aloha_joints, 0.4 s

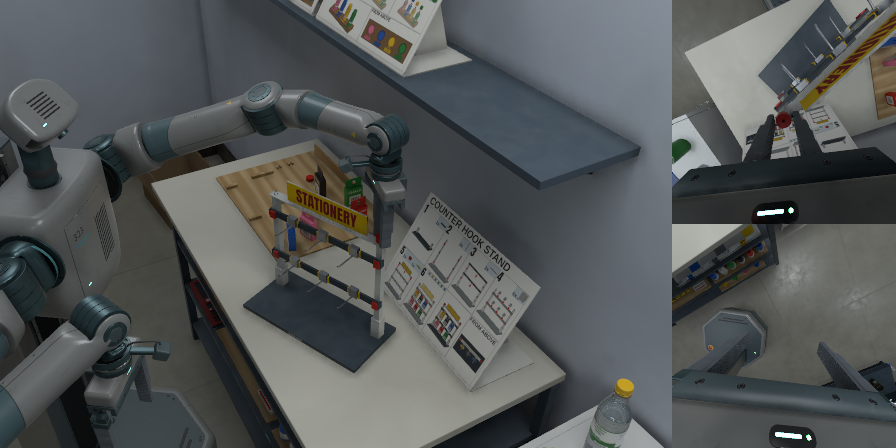R joints 102 83 -78 138 -70 105 -123, 353 -409 1014, 0 0 -100, 0 -100 0, 128. L joints 111 9 -104 48 -68 96 60, 758 95 1086, 0 0 -100, -38 92 0, 34. Torso joints 636. Base. Camera 800 -1083 1999, -10 80 -60, 99 12 0
[1.941, 0.161, -1.815, 0.843, -1.182, 1.681, 1.049, 0.26, 1.785, 1.452, -1.353, 2.401, -1.229, 1.837, -2.144, 1.00, 0.636, 0.000, 0.000, 0.000]

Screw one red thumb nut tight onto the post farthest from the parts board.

[1.968, 0.151, -1.893, 0.838, -1.110, 1.651, 2.044, 0.26, 1.785, 1.452, -1.353, 2.401, -1.229, 1.837, -2.143, 1.00, 0.636, 0.000, 0.000, 0.000]
